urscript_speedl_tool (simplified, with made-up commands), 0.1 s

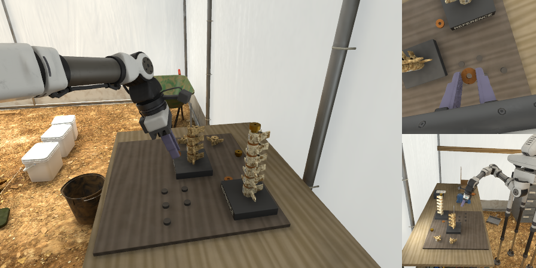R -68 331 566, 35 94 3, 7 0 -100, 24. Base. Camera 502, 0 45 89, 100 0 0

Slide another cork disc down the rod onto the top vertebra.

speedl(in_tool([0.096, -0.187, -0.124, 0.23, -0.01, -0.64]), a=5)
rq_move(255)
set_base([0.000, 0.000, 0.00])
